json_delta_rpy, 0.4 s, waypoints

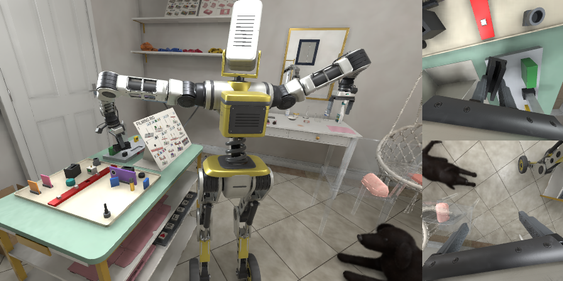R 192 -650 338, 0 0 -100, 0 100 0, 110. L 271 594 111, 13 -16 -98, 77 63 0, 25. Base. Camera -782 228 560, 92 -13 -37, -13 -99 4

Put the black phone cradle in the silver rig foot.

{"right": {"position": {"x": 0.1, "y": 0.0, "z": 0.0}}, "left": {"position": {"x": 120.7, "y": -42.0, "z": -17.3}, "rotation": {"roll": -0.2, "pitch": -0.2, "yaw": 24.8}, "grip": 0.14}}
